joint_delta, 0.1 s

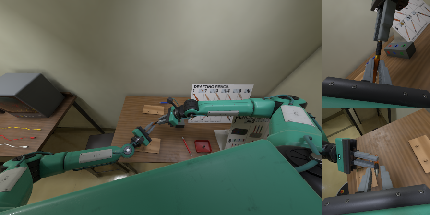R joints 57 57 -86 126 -118 34 -172, 459 -96 186, 24 69 -68, 90 -43 -11, 20. L joints 46 35 -102 112 -62 -39 -110, 468 -46 142, 64 -77 -9, -62 -44 -65, 12. Torso joints 741. Camera 128 -19 745, 60 -15 -78, -24 -97 0

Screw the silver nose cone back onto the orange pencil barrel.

R644497334499479426491500 L500500500501501500499488
